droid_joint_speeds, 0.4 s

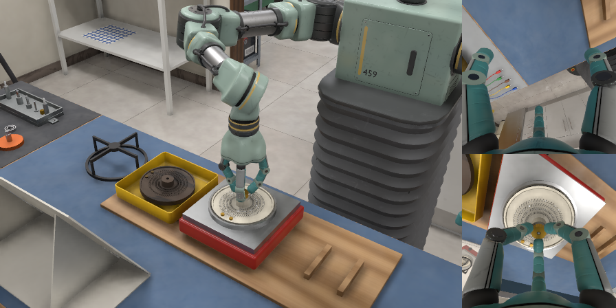R joints 98 28 -98 90 -116 104 122, 537 -129 116, 0 0 -100, 5 100 0, 23, tips 0 -19 147, 16 9 146, -18 9 147. L joints 110 52 -95 82 -125 128 -104, 529 369 239, 0 0 -100, 0 -100 0, 142, tips 0 82 147, 71 -41 147, -71 -41 147. Torso joints 355. Base. Camera 1244 338 779, -68 -48 -56, -57 82 0

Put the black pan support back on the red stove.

[0.19, 0.26, -0.06, 0.06, 0.09, 0.09, -0.48, 0.64, 0.000, -0.041, 0.000, 0.038, 0.022, 0.003, -0.035, 0.021, 0.000, 0.00, -0.01, 0.00, 0.00, 0.00, 0.00, 0.00, 0.00, 0.000, 0.000, 0.000, 0.000, 0.000, 0.000, 0.000, 0.000, 0.000, 0.000, 0.000, 0.000, 0.000]
